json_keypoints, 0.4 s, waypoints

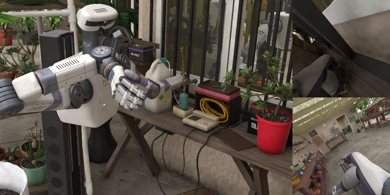R 454 -406 547, 94 2 -35, 4 -100 7, 96, tips 15 -12 123, 21 106 124, 4 106 125, -13 107 122, -28 104 102. L 183 881 6, -1 -1 -100, 66 -75 0, 9, tips 18 -27 107, 18 -57 108, 7 -45 63, -10 -42 56, -22 -42 51. Base. Camera 783 -1313 897, -32 88 -35, 94 35 2
{"right": {"points": [341.4, -408.2, 589.6, 451.2, -348.6, 543.2, 456.1, -464.2, 551.0], "thumb": [14.9, -12.0, 123.1], "index": [21.1, 105.6, 124.2], "middle": [3.9, 106.3, 125.3], "ring": [-12.6, 106.7, 121.6], "little": [-28.1, 104.4, 102.2]}, "left": {"points": [184.9, 882.8, 125.7, 192.8, 870.3, 5.7, 173.6, 892.0, 5.7], "thumb": [17.5, -26.9, 106.7], "index": [18.4, -56.8, 108.3], "middle": [6.5, -44.8, 63.1], "ring": [-10.3, -41.9, 56.1], "little": [-21.9, -41.8, 50.8]}, "base": [0.0, 0.0, 0.000]}

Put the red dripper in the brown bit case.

{"right": {"points": [341.4, -408.2, 589.5, 451.2, -348.6, 543.2, 456.1, -464.2, 551.0]}, "left": {"points": [182.7, 903.4, 265.6, 208.0, 881.9, 149.9, 198.4, 899.1, 146.3], "thumb": [17.0, -30.1, 104.4], "index": [19.2, -50.1, 104.9], "ring": [-10.5, -42.1, 56.0], "little": [-21.5, -41.9, 50.6]}, "base": [0.1, -0.2, 0.000]}
